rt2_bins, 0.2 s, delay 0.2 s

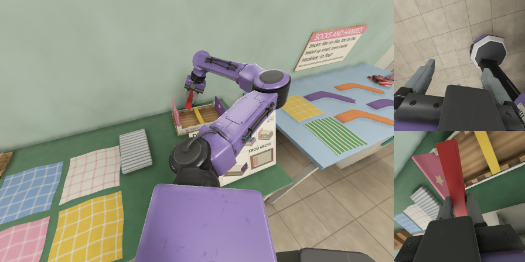R 138 -718 222, 31 0 -95, -95 0 -31, 29. L 271 471 352, 0 0 -100, 0 -100 0, 94. Base. Head -86 48. Camera 55 -79 687, 5 -67 -74, -100 -7 0

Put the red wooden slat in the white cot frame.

0 137 122 111 128 128 154 182 128 128 128 128 128 128 0 128 128 128 128 128
